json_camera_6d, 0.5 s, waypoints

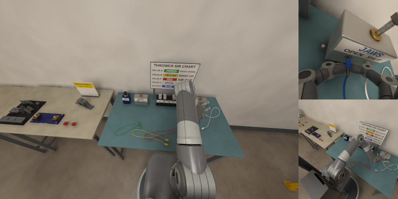R 517 84 1084, 37 -15 92, 88 -26 -40, 7, tips 0 -16 157, 30 127 155, 0 14 159, -30 123 159. Base. Head 6 49. Camera 916, 0 -66 -75
{"arm": {"position": [0.517, 0.084, 1.084], "rotation": [-0.295, -0.955, -0.033, 0.879, -0.258, -0.401], "gripper": 0.007, "thumb": [0.000, -0.016, 0.157], "index": [0.030, 0.127, 0.155], "middle": [0.000, 0.014, 0.159], "ring": [-0.030, 0.123, 0.159]}, "base": [0.000, 0.000, 0.000], "head": [0.102, 0.851]}

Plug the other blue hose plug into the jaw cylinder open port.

{"arm": {"position": [0.517, 0.078, 1.087], "rotation": [-0.295, -0.955, -0.031, 0.880, -0.259, -0.398], "gripper": 0.000, "thumb": [0.000, 0.002, 0.145], "index": [0.030, 0.127, 0.155], "middle": [0.000, -0.017, 0.138], "ring": [-0.030, 0.127, 0.156]}, "base": [0.000, 0.000, 0.000], "head": [0.100, 0.851]}
